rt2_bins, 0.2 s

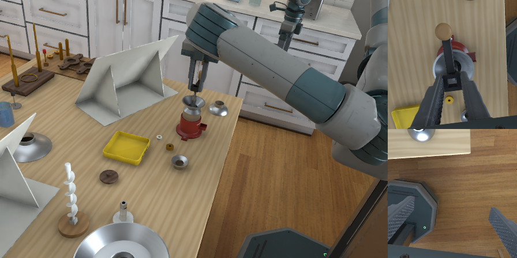R 419 -369 258, 0 0 -100, 0 -100 0, 128. L 625 -24 200, 0 0 -100, -98 -21 0, 28. Base. Camera 218 970 791, 29 -76 -59, -88 -45 14

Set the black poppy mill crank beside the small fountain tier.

0 128 128 128 128 128 128 0 130 122 145 128 128 128 255 128 128 128
